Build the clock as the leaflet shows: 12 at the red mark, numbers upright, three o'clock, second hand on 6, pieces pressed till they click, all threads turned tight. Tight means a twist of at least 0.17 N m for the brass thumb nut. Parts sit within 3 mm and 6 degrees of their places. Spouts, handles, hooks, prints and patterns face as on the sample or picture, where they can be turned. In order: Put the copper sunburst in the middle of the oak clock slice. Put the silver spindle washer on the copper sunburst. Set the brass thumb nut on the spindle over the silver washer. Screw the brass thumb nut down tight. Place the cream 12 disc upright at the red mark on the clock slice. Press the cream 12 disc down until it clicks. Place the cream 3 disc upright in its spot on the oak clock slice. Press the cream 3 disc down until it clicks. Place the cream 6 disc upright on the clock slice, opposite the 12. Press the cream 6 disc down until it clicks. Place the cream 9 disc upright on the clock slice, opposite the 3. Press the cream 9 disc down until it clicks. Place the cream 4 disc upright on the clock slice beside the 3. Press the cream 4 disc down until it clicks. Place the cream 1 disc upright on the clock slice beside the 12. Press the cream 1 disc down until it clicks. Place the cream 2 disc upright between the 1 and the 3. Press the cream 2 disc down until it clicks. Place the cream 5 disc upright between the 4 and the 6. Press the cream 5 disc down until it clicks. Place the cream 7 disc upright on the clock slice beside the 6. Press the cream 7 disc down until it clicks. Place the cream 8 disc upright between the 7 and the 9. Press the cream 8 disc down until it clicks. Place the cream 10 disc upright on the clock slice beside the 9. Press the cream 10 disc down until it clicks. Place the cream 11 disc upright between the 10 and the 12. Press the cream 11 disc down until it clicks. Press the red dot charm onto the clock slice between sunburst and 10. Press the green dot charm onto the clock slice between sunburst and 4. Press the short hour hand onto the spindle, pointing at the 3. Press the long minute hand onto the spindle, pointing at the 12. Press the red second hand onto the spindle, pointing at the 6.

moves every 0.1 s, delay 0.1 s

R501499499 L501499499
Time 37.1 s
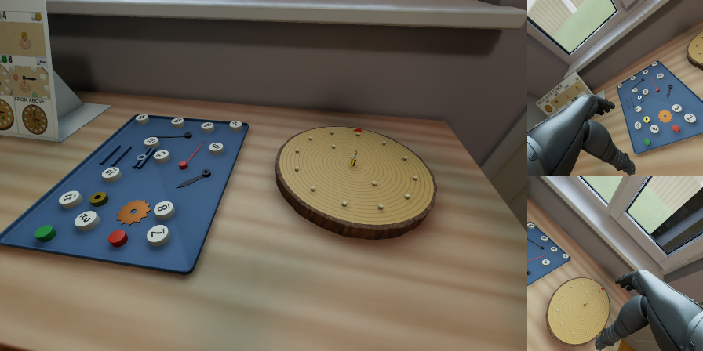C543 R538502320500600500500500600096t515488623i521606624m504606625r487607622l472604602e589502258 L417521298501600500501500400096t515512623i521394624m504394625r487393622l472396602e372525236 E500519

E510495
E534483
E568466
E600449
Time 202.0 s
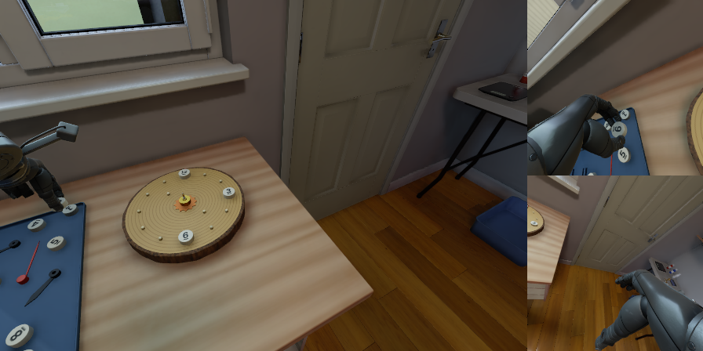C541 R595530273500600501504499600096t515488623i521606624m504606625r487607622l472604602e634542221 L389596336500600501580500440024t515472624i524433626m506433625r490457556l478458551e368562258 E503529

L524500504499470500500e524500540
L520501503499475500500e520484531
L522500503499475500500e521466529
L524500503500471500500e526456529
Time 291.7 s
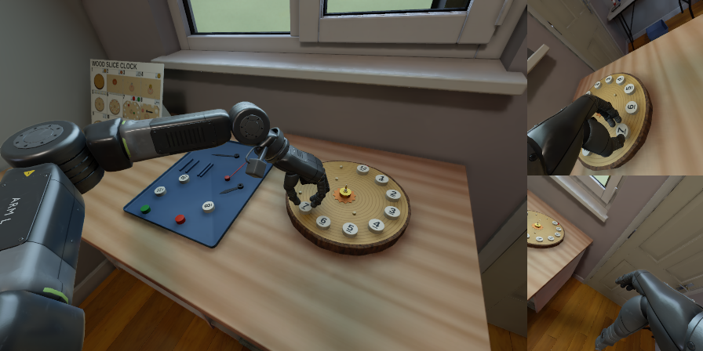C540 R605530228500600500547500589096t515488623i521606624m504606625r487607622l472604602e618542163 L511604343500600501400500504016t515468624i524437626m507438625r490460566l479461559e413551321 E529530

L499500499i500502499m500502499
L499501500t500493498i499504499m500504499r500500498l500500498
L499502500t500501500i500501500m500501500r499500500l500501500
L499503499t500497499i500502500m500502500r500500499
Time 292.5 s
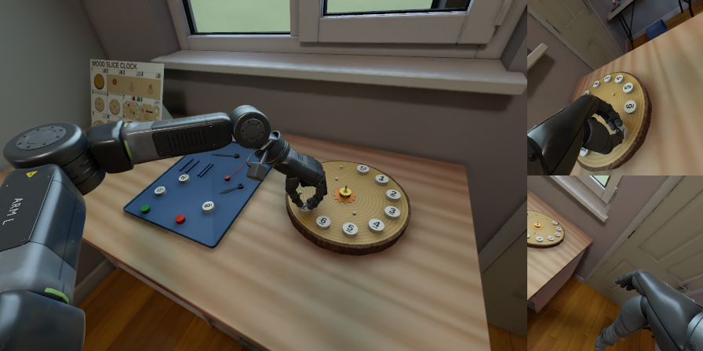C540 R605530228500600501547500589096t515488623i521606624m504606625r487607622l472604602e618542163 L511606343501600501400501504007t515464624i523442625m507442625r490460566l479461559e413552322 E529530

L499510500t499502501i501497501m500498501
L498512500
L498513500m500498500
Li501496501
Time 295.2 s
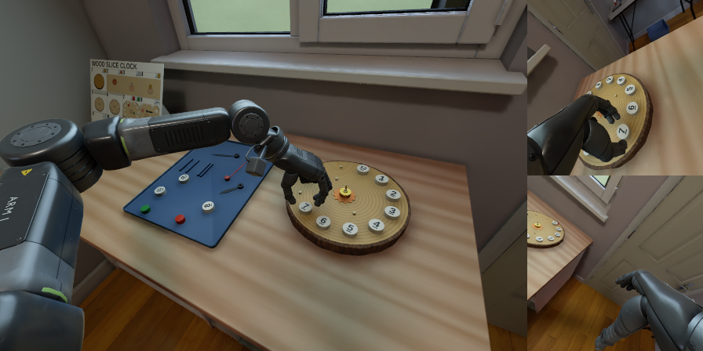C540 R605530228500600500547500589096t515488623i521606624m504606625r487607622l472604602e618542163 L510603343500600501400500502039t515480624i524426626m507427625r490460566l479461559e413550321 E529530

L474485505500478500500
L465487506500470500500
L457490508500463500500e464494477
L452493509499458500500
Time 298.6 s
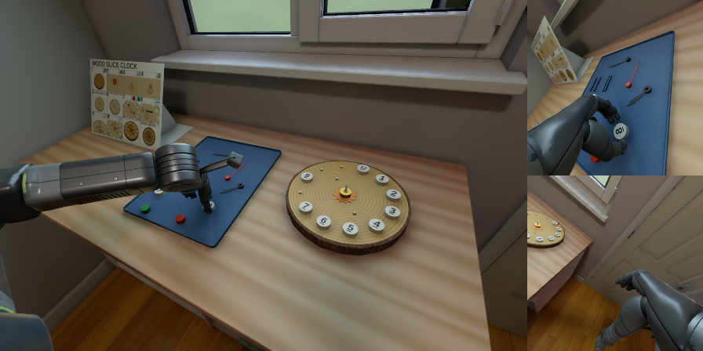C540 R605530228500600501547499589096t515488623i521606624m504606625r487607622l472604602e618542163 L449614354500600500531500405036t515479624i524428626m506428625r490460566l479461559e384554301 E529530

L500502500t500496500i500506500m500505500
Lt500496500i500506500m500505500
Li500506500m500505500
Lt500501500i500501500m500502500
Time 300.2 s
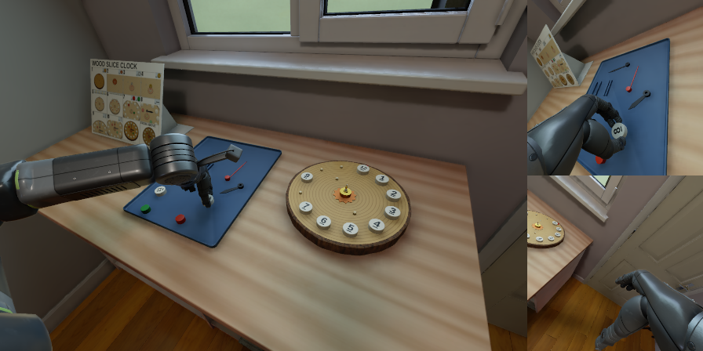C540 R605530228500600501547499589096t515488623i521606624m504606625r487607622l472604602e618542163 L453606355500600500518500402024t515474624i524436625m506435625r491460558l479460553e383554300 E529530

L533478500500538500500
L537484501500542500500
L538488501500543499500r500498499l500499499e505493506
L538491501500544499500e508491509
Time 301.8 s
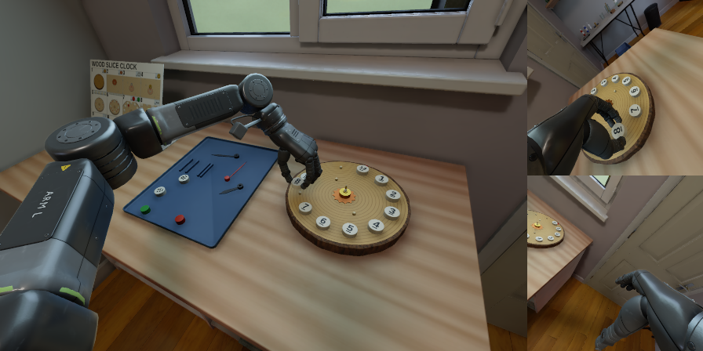C540 R605530228500600500547500589096t515488623i521606624m504606625r487607622l472604602e618542163 L508602356500600499411500545024t515474624i524436625m506435625r490458556l478458551e424553325 E529530

L501509500
L499503500
hold
hold
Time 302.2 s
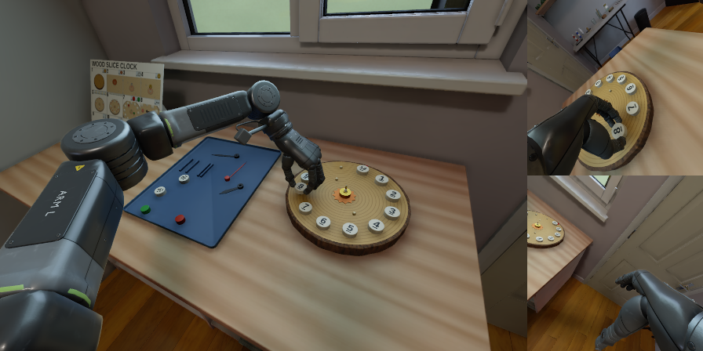C540 R605530228500600501547499589096t515488623i521606624m504606625r487607622l472604602e618542163 L510606356500600500413500550024t515474624i524436625m506435625r490458556l478458551e429554326 E529530

hold
hold
hold
L498498499
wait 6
L499501499500498500500
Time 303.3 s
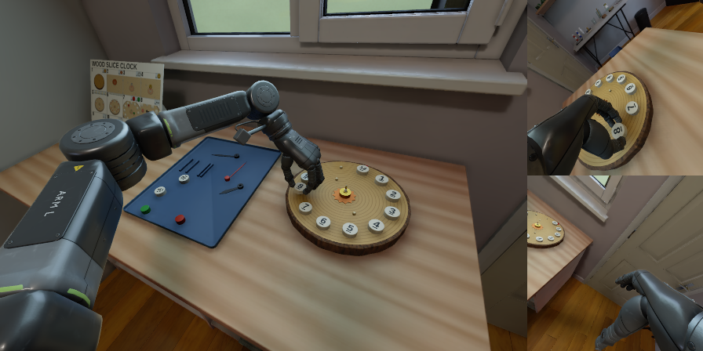C540 R605530228500600501547500589096t515488623i521606624m504606625r487607622l472604602e618542163 L509605356500600500413500550024t515474624i524436625m506435625r490458556l478458551e428554326 E529530

L499503499500497500500
L499505499500497500500
L499505499
L499504499
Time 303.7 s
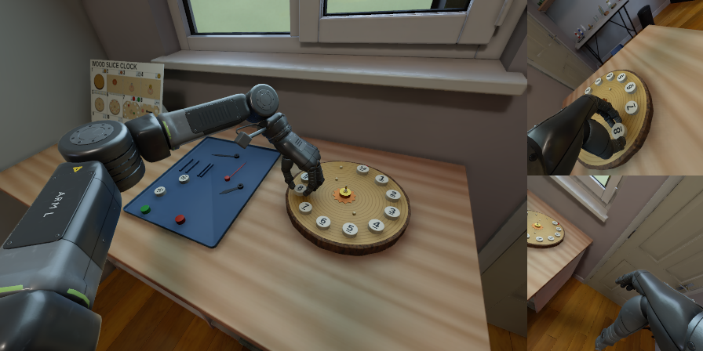C540 R605530228500600501547500589096t515488623i521606624m504606625r487607622l472604602e618542163 L509607356500600500412500547024t515474624i524436625m506435625r490458556l478458551e427555326 E529530

L499503500
hold
hold
hold
hold
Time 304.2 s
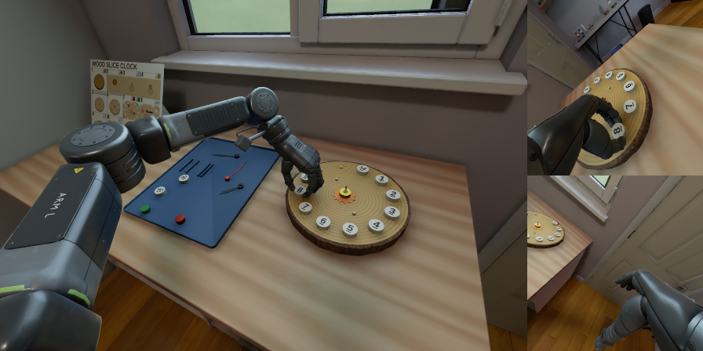C540 R605530228500600501547500589096t515488623i521606624m504606625r487607622l472604602e618542163 L509608356500600500412500547024t515475624i524436625m506435625r490458556l478458551e427555326 E529530

hold
L499500500
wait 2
Lt500493498i499504499m500503499
L499499499t501500500i500501500m500501500
L499498499t500501500i500499500m500499500
Lt500501500i500498500m500498500
L499496500t500501500i500497500m500497500
L499493500t500502500i500497500m500497500
L499491500t500503500i500497500m500497500
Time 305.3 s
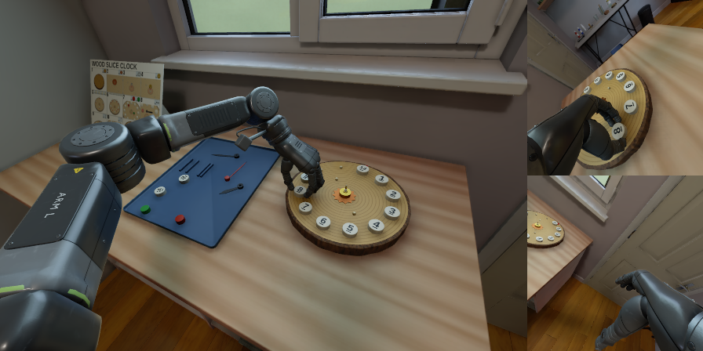C540 R605530228500600500547500589096t515488623i521606624m504606625r487607622l472604602e618542163 L509608356500600500412500547029t515477624i524433626m506433625r490458556l478458551e427555326 E529530

L498491500t500496500i500504500m501503500r500502510l501503509
L498493501t500490500i500506500m501505500
L499495501t500488500m500505500
L500497500t500495500i500505500m500505500
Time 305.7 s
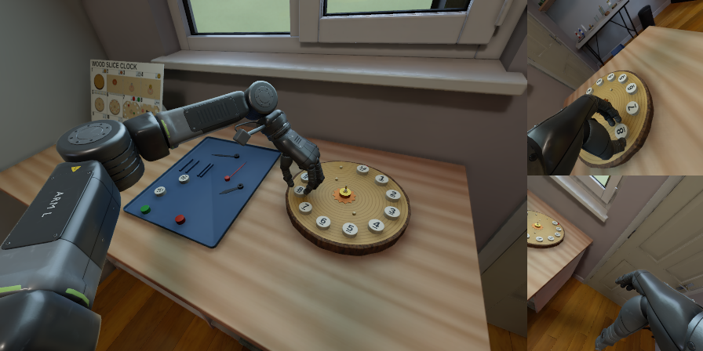C540 R605530228500600501547500589096t515488623i521606624m504606625r487607622l472604602e618542163 L509605357500600500412500547024t515474624i524435626m507434625r490460563l479461557e427554326 E529530

Lt500496500i500504500m500505500r500500501
Lt500498499i499503499m500502499
Lt501492498i499505499m500503499r500500498l500499498
L499500499t500499500i500501500m500501500r499500500l500499500
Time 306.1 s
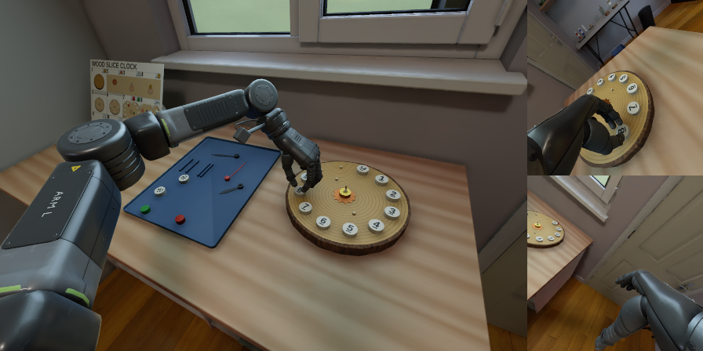C540 R605530228500600501547500589096t515488623i521606624m504606625r487607622l472604602e618542163 L509604357500600500412500547011t515466624i523441625m506440625r490460566l479461560e427554326 E529530

L499501499t500497499i500502499m500503499r500500499l500500499
L499502499t500494498i500503499m500504499r500500497l500500498
L499503500t499502501i500498501m500500501r500500501l500500501
L499504500i500497501
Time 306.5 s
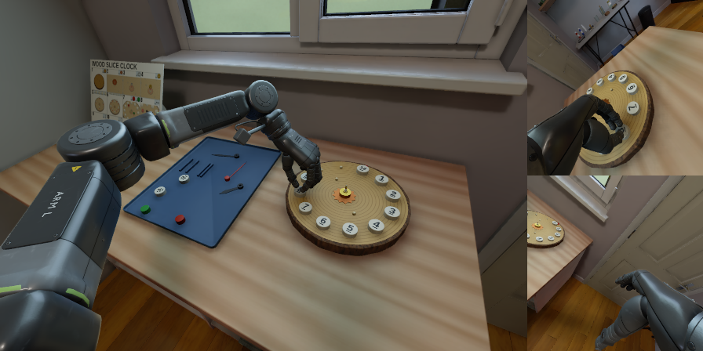C540 R605530228500600501547500589096t515488623i521606624m504606625r487607622l472604602e618542163 L509605357500600500412500547004t516462623i523444624m506442624r490460564l479461558e427554326 E529530

L499505500r500500502
L499507499r500500501
L498510499i501498500m500499500
L498511500
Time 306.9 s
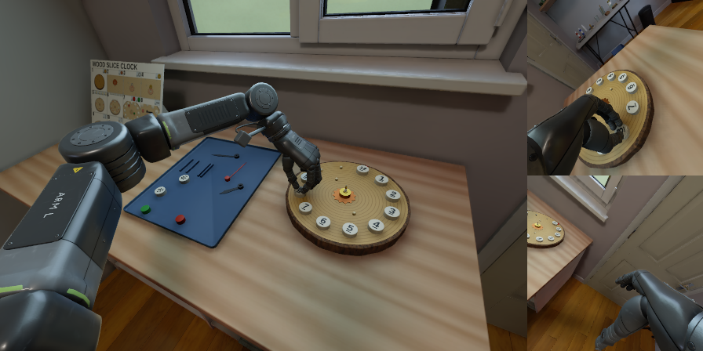C540 R605530228500600501547499589096t515488623i521606624m504606625r487607622l472604602e618542163 L509606357500600500412500547007t515464624i523442625m506442625r490460566l478461560e427555327 E529530

L498514500t500503501i501498501m500499500
Lm500499500
Lt500504501
hold
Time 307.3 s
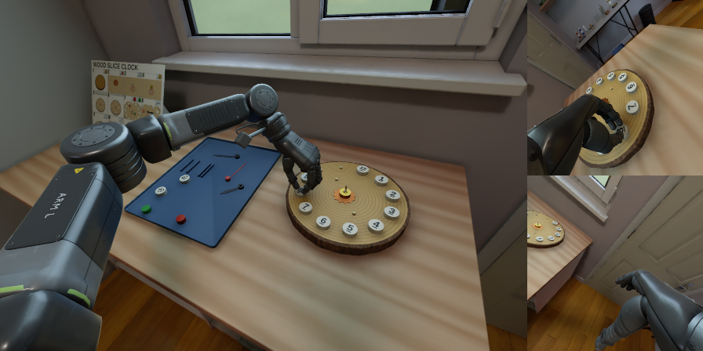C540 R606530228500600501547499588096t515488623i521606624m504606625r487607622l472604602e618543164 L510606358501600501411500547008t515464624i524442625m506441625r490460566l478461560e428556327 E529530

Lt500504501i500497501
hold
L498511500i500496501
L498505500e500498500
L498500500t501511501i501489501m500494500
L498497500t501519501i501481500m500489500
L498495499t501520500i500478500m500487500
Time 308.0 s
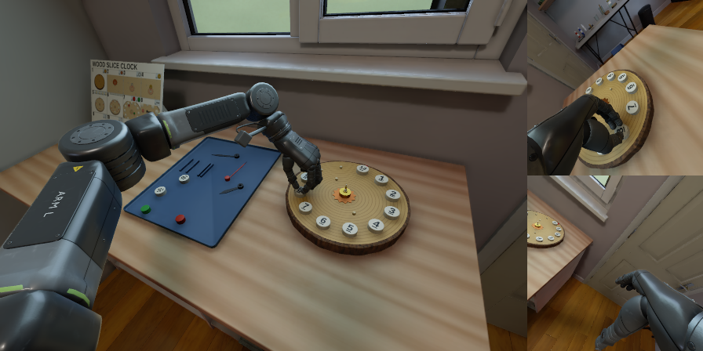C540 R605530228500600500547500589096t515488623i521606624m504606625r487607622l472604602e618542163 L509606357500600500412500547017t515470625i524438625m506437625r490460566l478461560e427554326 E529530

L499494499t500508499i500490499
Lt499500499i499500500
L499497499i500505500
Lt500498500
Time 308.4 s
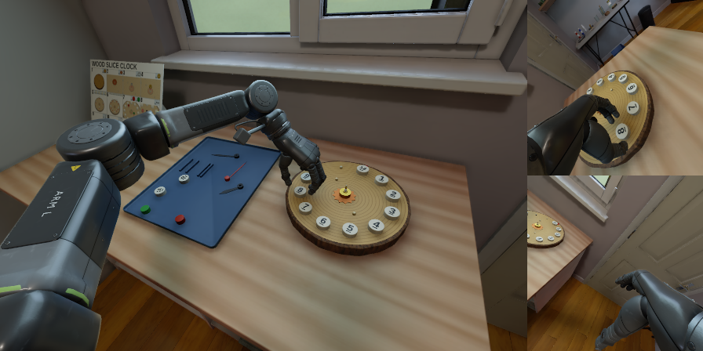C540 R605530228500600501547499589096t515488623i521606624m504606625r487607622l472604602e618542163 L509605357500600500412500547042t515482624i524423625m507427625r490460566l478461560e427554326 E529530

hold
L499499500
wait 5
L499498499
L498496500500499500500
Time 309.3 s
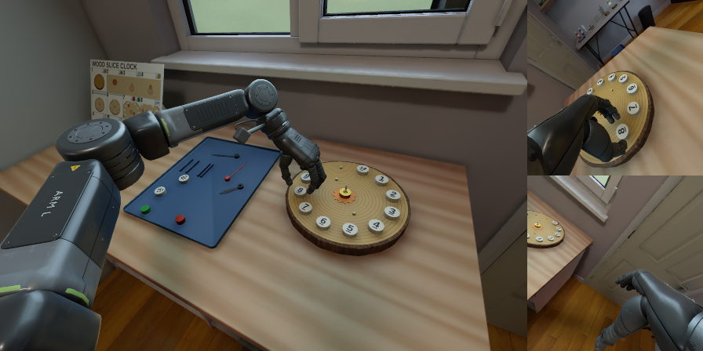C540 R605530228500600501547500589096t515488623i521606624m504606625r487607622l472604602e618542163 L509604357500600500412500547039t515480624i524426625m507426625r490460566l478461560e427554326 E529530

L493491502500493499500
L486488504500486499500
L477488507500477500500
L470489509500469500500e461489486
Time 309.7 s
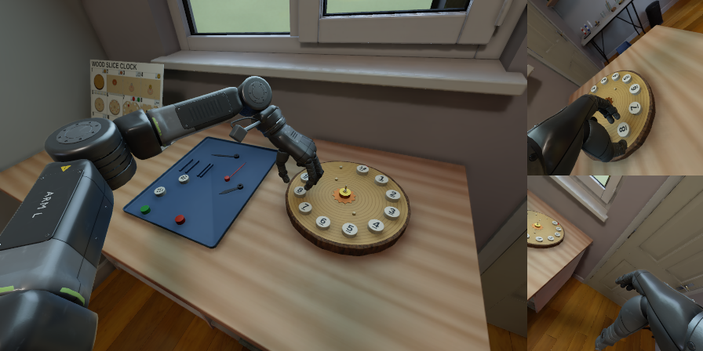C540 R605530228500600501547500589096t515488623i521606624m504606625r487607622l472604602e618542163 L505601358500600500406500535039t515480624i524426625m507426625r490460566l478461560e419552324 E529530

L464491511500462500500
L461492512500459500500
L460494513500456500500
L460495513500455500500
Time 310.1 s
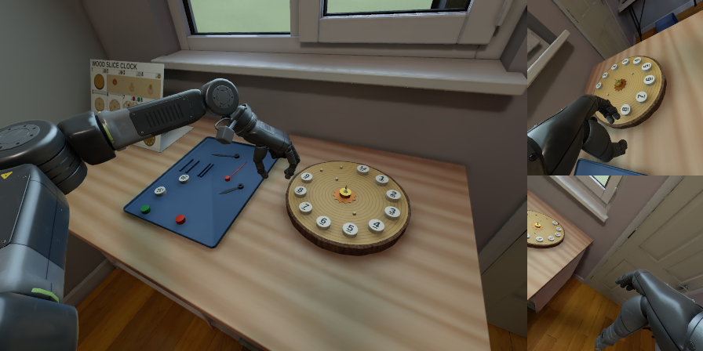C540 R605530228500600501547500589096t515488623i521606624m504606625r487607622l472604602e618542163 L493598362500600500401500489039t515480624i524426625m506426625r490460566l478461560e406549317 E529530

L460497512500455500500e470496479
L460497513500456500500e476497481
L460498513500455500500
L460499513500455500500
